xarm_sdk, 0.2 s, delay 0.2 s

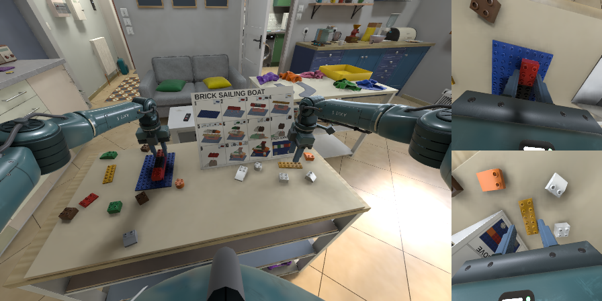R 604 -276 69, 0 1 -100, -100 2 0, 45. L 623 272 58, 0 0 -100, 16 -99 0, 30. Base. Head 0 40. Camera 112 -1 504, 77 0 -64, 0 -100 0
right.set_servo_cartesian([603.9, -275.9, 69.3, 179.9, 0.7, -91.1])
right.set_gripper_position(345)
left.set_servo_cartesian([623.3, 271.9, 58.0, 180.0, 0.2, 9.4])
left.set_gripper_position(233)
base.move(0.0, 0.0, 0.0)
head.move(0.0, 40.1)

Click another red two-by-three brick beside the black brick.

right.set_servo_cartesian([597.9, -278.7, 53.9, 179.9, 0.2, -91.6])
left.set_servo_cartesian([623.3, 272.0, 47.3, 179.9, 0.3, 9.3])
left.set_gripper_position(3)
base.move(0.0, -0.1, 0.0)
head.move(-0.1, 40.2)
